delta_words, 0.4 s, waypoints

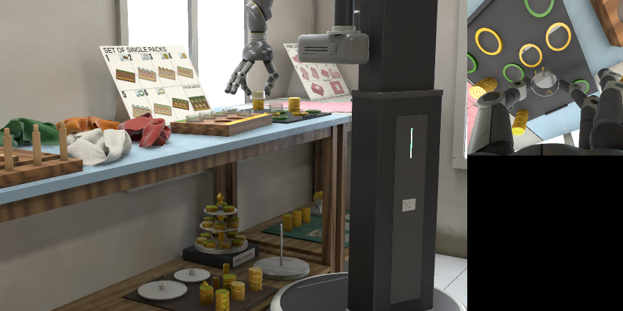R 87 174 2427, -1 100 0, -94 0 -34, 49, tips 0 -37 176, 30 105 171, 0 35 178, -30 105 171. Base. Camera 277, 0 17 99, 100 1 0

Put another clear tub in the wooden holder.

R left 24 near 96 ccw 22 close 15t500511497i500492504m500485496r500492504 B500500500
